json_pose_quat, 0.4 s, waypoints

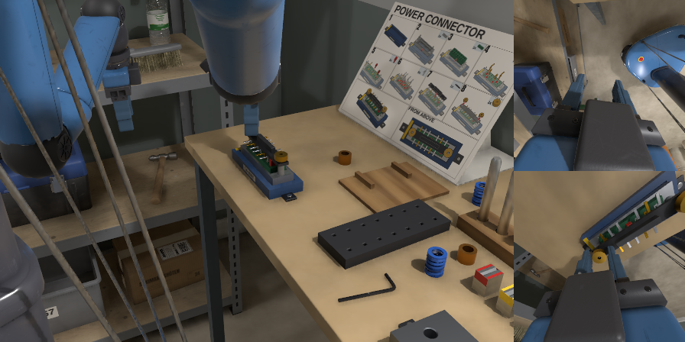R 506 189 82, 1 0 -100, -74 -67 -1, 31. L 324 383 105, 9 6 -99, -56 -82 -10, 54. Base. Camera -201 -511 545, 62 60 -50, 69 -72 -2
{"right": {"position": [0.506, 0.189, 0.082], "rotation": [0.002, -0.914, 0.406, -0.003], "gripper": 0.031}, "left": {"position": [0.324, 0.383, 0.105], "rotation": [0.043, -0.954, 0.296, -0.034], "gripper": 0.054}, "base": [0.000, 0.000, 0.000]}

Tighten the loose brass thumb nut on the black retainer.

{"right": {"position": [0.506, 0.190, 0.082], "rotation": [0.004, -0.999, -0.042, -0.003]}}
